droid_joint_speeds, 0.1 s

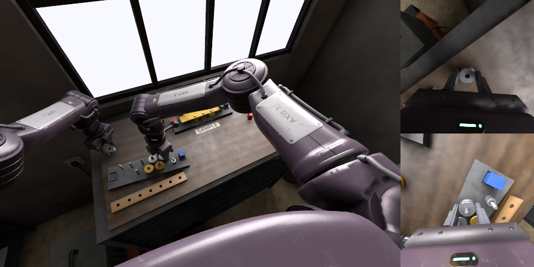R joints 90 2 -115 70 -66 8 40, 511 15 50, 0 0 -100, -87 -50 0, 38. L joints 85 14 -125 37 -62 25 -2, 641 240 29, 0 0 -100, 84 -55 0, 40. Torso joints 836. Base. Camera 130 -23 659, 58 -20 -79, -32 -95 0

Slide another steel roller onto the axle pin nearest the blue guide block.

[0.00, 0.00, 0.00, 0.00, 0.00, 0.00, 0.00, 0.56, 0.02, 0.02, 0.02, 0.04, -0.02, -0.01, 0.01, 1.00, 0.000, 0.000, 0.000, 0.00]
